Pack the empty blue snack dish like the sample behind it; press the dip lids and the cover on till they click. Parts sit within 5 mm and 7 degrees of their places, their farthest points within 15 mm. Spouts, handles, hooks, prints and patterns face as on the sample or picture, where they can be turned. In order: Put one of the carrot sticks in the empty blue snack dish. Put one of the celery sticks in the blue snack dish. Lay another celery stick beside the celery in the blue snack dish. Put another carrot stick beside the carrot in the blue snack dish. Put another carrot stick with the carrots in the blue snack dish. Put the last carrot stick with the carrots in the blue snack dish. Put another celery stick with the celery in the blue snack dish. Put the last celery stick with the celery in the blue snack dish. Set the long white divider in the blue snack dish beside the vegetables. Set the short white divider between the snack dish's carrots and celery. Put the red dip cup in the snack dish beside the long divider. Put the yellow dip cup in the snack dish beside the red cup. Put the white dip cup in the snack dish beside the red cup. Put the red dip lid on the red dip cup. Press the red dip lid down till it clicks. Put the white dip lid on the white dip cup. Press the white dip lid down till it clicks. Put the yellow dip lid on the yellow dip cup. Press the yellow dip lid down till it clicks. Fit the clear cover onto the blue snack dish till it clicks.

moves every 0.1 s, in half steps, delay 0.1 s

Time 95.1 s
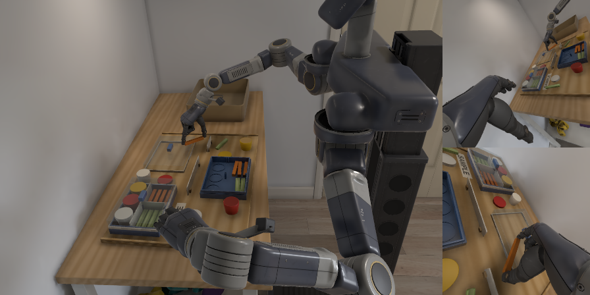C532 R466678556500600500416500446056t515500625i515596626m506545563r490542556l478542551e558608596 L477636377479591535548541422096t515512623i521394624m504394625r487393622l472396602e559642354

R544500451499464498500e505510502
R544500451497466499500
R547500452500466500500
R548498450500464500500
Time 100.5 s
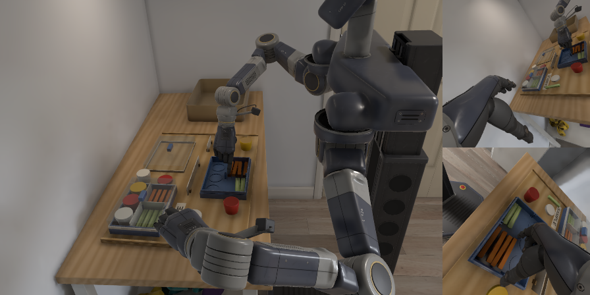C532 R501680520500595530486530406064t515493625i515600625m506543574r490540566l479539559e544600590 L477636376479591535548541422096t515512623i521394624m504394625r487393622l472396602e559642354

Rl500500501
hold
hold
hold
R496498488t500503500i500498500
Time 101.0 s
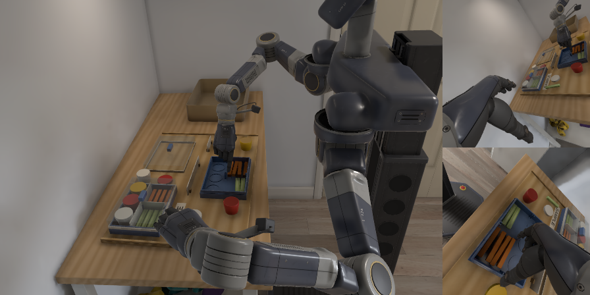C532 R501679520500595530486530406064t515493625i515600625m506543574r490540566l479539560e545600590 L477636376479591535548541422096t515512623i521394624m504394625r487393622l472396602e559642354

R488498473497500499500t500511500i500490500
R479500452496498500500i500490500e460506476
R472500435494496501500t500510499i500490499e447506465
R466498423493496499500t499509500i500490500e441514457
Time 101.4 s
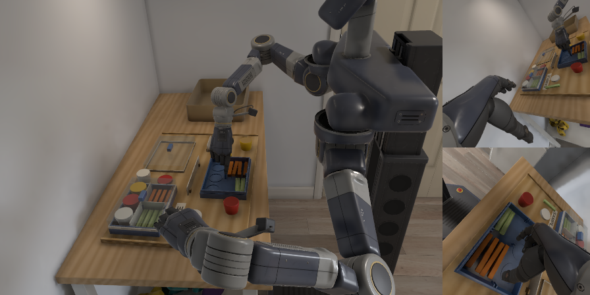C532 R497679512499596528487528405049t515503625i515590626m506543574r490540566l479539560e539601586 L477636377479591535548541422096t515512623i521394624m504394625r487393622l472396602e559642354

R463498418490498498500t499511500i500489500e439522449
R462498416489496501500t500512500i500488500e445524448
R462498416489496501500t500510500i500488500e448524444 Le500496500
R462498416488496499500t500509500i500493500e450530440
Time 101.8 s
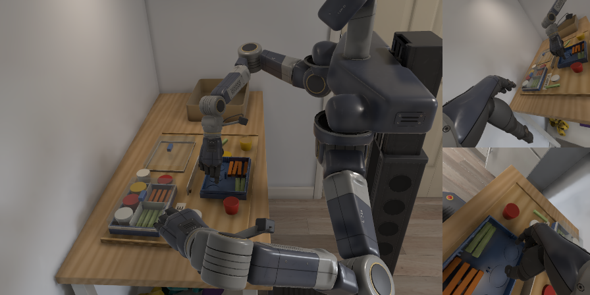C532 R488679493499598521490521403030t515515625i515577625m506543574r490540566l479539560e526604575 L477636376479591535548541422096t515512623i521394624m504394625r487393622l472396602e558642354

R462498416488496499500t500508500i500495500e456528439
R462500416488496502500t501502499i501494499e459526436
R460498417488496502500t502516496i503479495m500500498r500500498l500500498e464524433 Le497500499
R460496417488496499500t500504499i500495499m500500501r500500501l501500500e467526429
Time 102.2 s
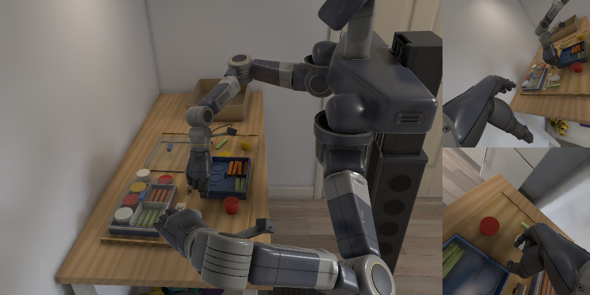C532 R479679473500599513493513401018t515523624i516569625m506543574r490540566l479539560e516610561 L477636376479591535548541422096t515512623i521394624m504394625r487393622l472396602e559642354

R462498416489496501500t501517496i501486496m500500498r500500498l500500498e471524425
R464500415489496501500t499494502i498510503m500500501r500500501l500500501e477528422
R464502419489496501500m500500501e483526421
R471522432491496500500e487528425
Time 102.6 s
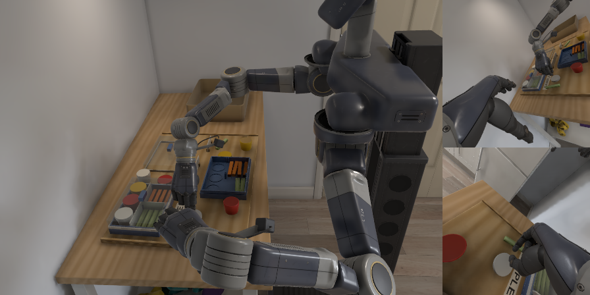C532 R470679453500600505496505400005t515532623i516561624m506543573r490540565l478539559e509615545 L477636376479591535548541422096t515512623i521394624m504394625r487393622l472396602e559641354

R477536449492498502500
R486538474
R496530493496500502500
R503516501
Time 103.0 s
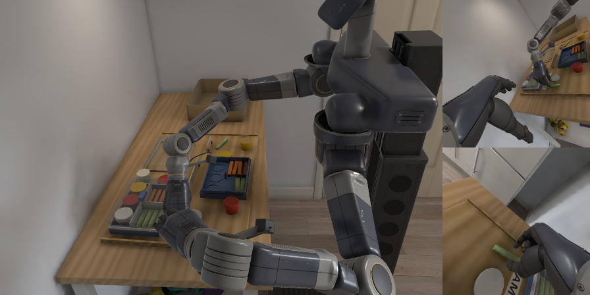C532 R465686443500600501498501400016t515525624i515568626m506543574r490540566l478539560e508622532 L477636376479591535548541422096t515512623i521394624m504394625r487393622l472396602e559642354

hold
hold
hold
R502506504500498500500t500506500i500494500
R503512505
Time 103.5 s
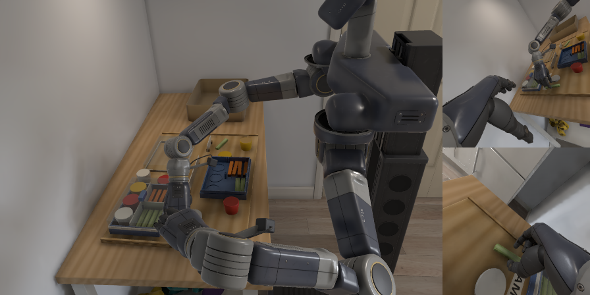C532 R466688443500600500498500400016t515525624i515568626m506543574r490540566l478539560e508624532 L477636376479591535548541422096t515512623i521394624m504394625r487393622l472396602e559642354

R504514503i500493500
R504510503t500505500i501493500
R503504501502500499500t500504500i501493500
R503500501t500504500i501493500
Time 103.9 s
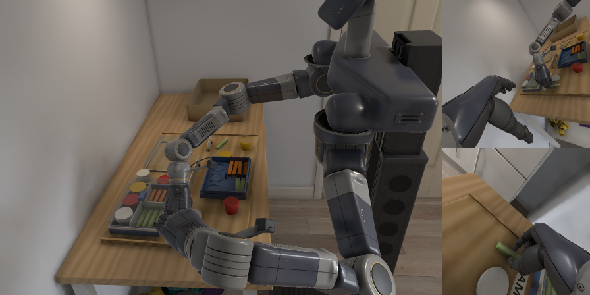C532 R466691444500600500499500400006t515531624i515561626m506543574r490540566l478539560e508625531 L477636376479591535548541422096t515512623i521394624m504394625r487393622l472396602e559642354

R503500501500500500500t501503499i501494498
Rt501510497i501490496m500500497r500500498l501500498
Rt502515495i503486494r500500497
R502496504m500500497l501500497
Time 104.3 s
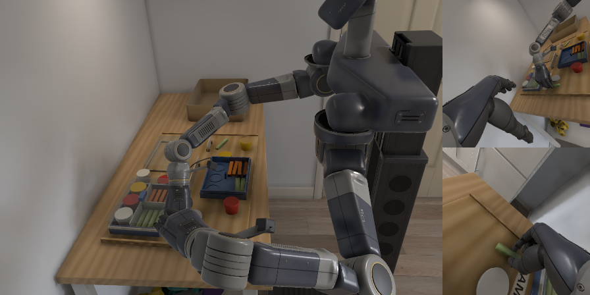C532 R466691444500600500499500400004t515531625i516558626m506543574r490540566l479539559e508625531 L477636376479591535548541422096t515512623i521394624m504394625r487393622l472396602e559642354

R502484504500502500500t501516495i502485494m500500497r500500497
R505470504500506500500m500500497r500500497l501500497
R511458512500516500500t502515495m500500497e498466530
R515452524500528500500m500500497r500500497l500500498e500456547
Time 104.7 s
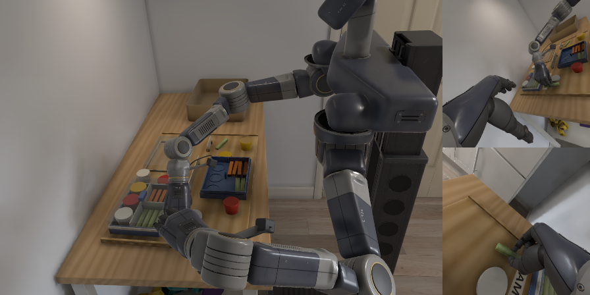C532 R466688444500600500497500400003t515532624i516557626m506544570r490540562l479539556e508624532 L477636376479591535548541422096t515512623i521394624m504394625r487393622l472396602e559642354

R520462533500534500500m500500497l500500498e505456556
R525478539500534500500e509456554
R526490541500534500500m500500497r500501498l500501498e508452550
R526496541500536500500
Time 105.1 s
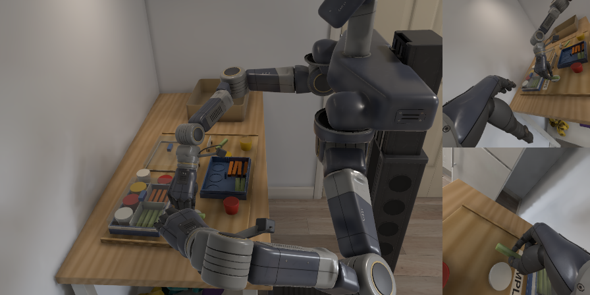C532 R470680451500600501473501404003t515533624i516557626m506544567r490540559l479539553e509614544 L477636376479591535548541422096t515512623i521394624m504394625r487393622l472396602e559641354

R525500539500536500500
R523496535500536500500m500501498r500501498l500501499
R526498536499536498500
R523498535499536498500
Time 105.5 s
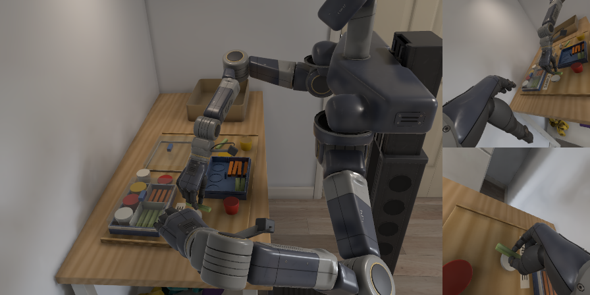C532 R475680459500600501448501414003t515533624i516557626m506544564r490541557l479541552e511602552 L477636376479591535548541422096t515512623i521394624m504394625r487393622l472396602e559642354

R523500535500536500500r499502499l500501499e508474511
R523500535500536500500e508484514
R522500533500536500500e507498517
R521500534500536500500e507508517
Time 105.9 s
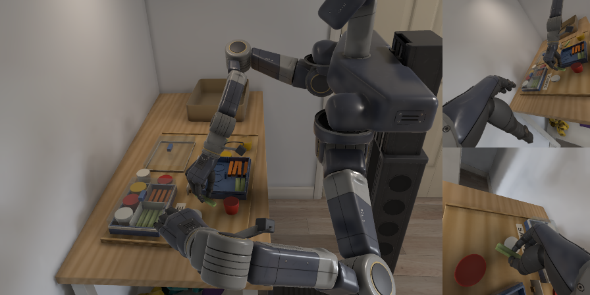C532 R480680467500600500427500431004t515533624i516557626m506545563r490543556l478542551e514596555 L477636376479591535548541422096t515512623i521394624m504394625r487393622l472396602e559641354

R521498534500534500500e507510517
R521498534500534500500e506510515
R523500535500536500500e504508512
R523500535500536500500e503508505
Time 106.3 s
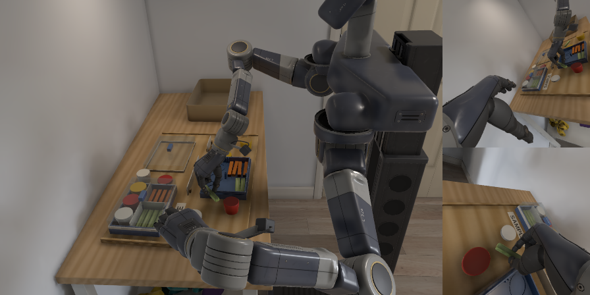C532 R484680474500600500412500453004t515533624i516557626m506545563r490543556l478542551e515598560 L477636376479591535548541422096t515512623i521394624m504394625r487393622l472396602e559641354

R523498535500536500500e503508510
R524498537500536500500e503508510
R526500541502534499500e503506510
R528502544502534499500e503504505
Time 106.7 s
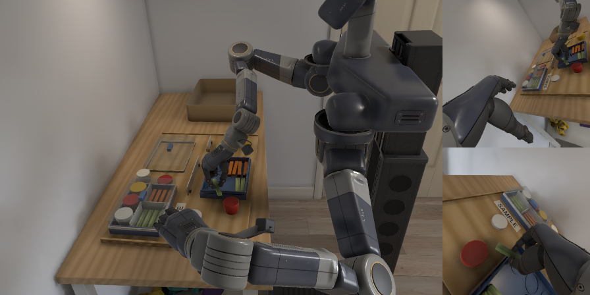C532 R489680482500600500402500480004t515533624i516557626m506545563r490543556l478542551e516600562 L477636376479591535548541422096t515512623i521394624m504394625r487393622l472396602e559642354

R529500546500534500500
R529500546500534500500
R523508535502526499500
R515514524502518499500
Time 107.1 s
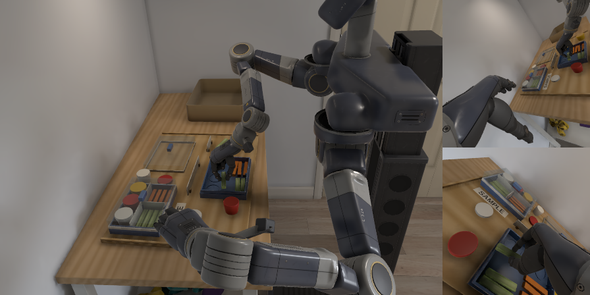C532 R495680492500600500400500506004t515533624i516557626m506545563r490543556l478542551e518601565 L477636376479591535548541422096t515512623i521394624m504394625r487393622l472396602e559642354

R508510511
R505502504500502500500
hold
hold
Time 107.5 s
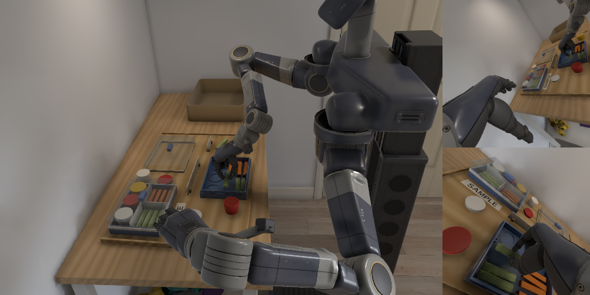C532 R497682495500600500401500514004t515533624i516557626m506545563r490543556l478542551e518604565 L477636376479591535548541422096t515512623i521394624m504394625r487393622l472396602e559642354

R498518501500504500500e493508488
R496536500500508500500
R499536498
R501526502
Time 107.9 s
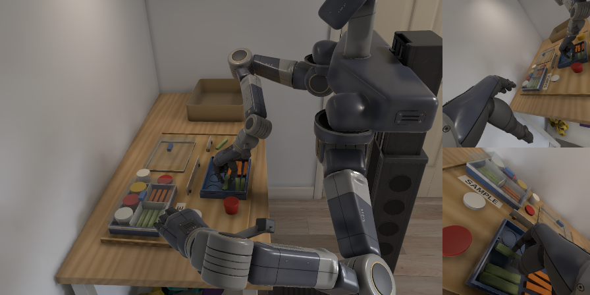C532 R496687495501600500402501518004t515533624i516557626m506545563r490543556l478542551e517606563 L477636376479591535548541422096t515512623i521394624m504394625r487393622l472396602e559642354

R503512501
hold
hold
R501500502
Rt502511497i502489497
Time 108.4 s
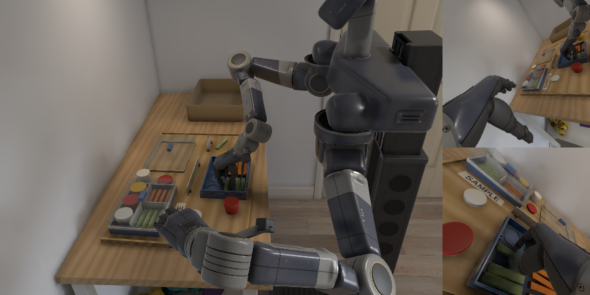C532 R496689495500600500402500518004t515533624i516557626m506545563r490543556l478542551e516609562 L477636376479591535548541422096t515512623i521394624m504394625r487393622l472396602e559642354

R501500502500502500500t501504499i501496499
R503498501t500499500i500501500
R503498501499500498500t500498500i500502500
R501498502499498494500t500497500i499503500
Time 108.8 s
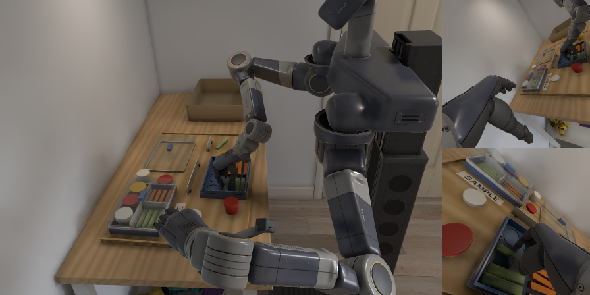C532 R496689495501600500402501519006t515531624i516559626m506545563r490543556l478542551e516609562 L477636376479591535548541422096t515512623i521394624m504394625r487393622l472396602e559642354

R501496502497500481500t500496500i499504500
R501494502496500471500t500493500i499508499m500498503r500498504l500498504e510482515 Le498500501
R501494502495500469500t500496500m500497505r500499504l500499503
R503494501495500469500t501499500m500499507r500498507l501498506
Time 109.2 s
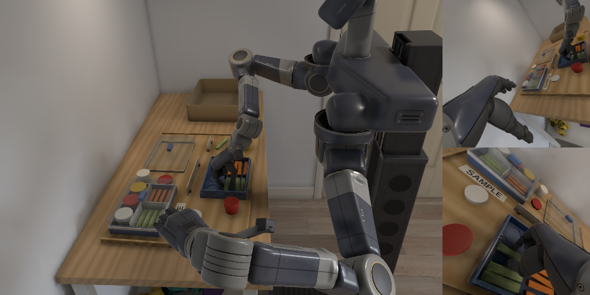C532 R496689495517599498403517518014t515526624i515565625m507544565r490542558l478541553e517607565 L477636376479591535548541422096t515512623i521394624m504394625r487393622l472396602e559642354

R509494500494500467500t500501500i500502500l501500503
R515494499495500469500m500500504r500500504l500500503e503498505 Le500500500
R521496498497500481500m500500502r500500502l500500502
R523496497m500500502r500500502
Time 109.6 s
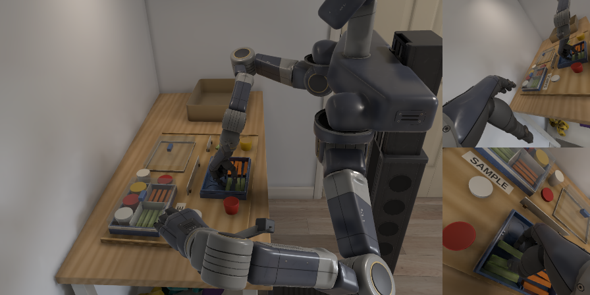C532 R499687494539592494410540517015t515525624i515568625m507543571r490541563l478540557e519606567 L477636376479591535548541422096t515512623i521394624m504394625r487393622l472396602e559642354

R518488500m500500502r500500502
R507476501r500500502l501500501
R501468502m500501502
R501470502l501499501
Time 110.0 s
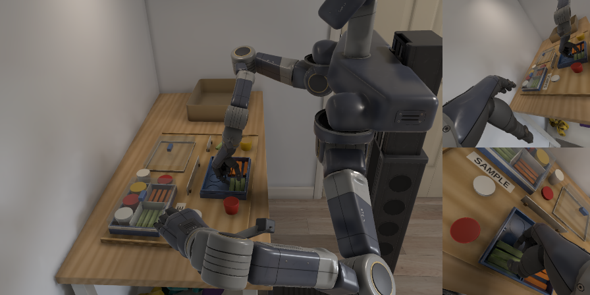C532 R502684494540592494410540517015t515526624i515568625m507542573r490541566l478540559e519605567 L477636376479591535548541422096t515512623i521394624m504394625r487393622l472396602e559642354

R503482501
hold
hold
R502500504
Rt500499500i500501500
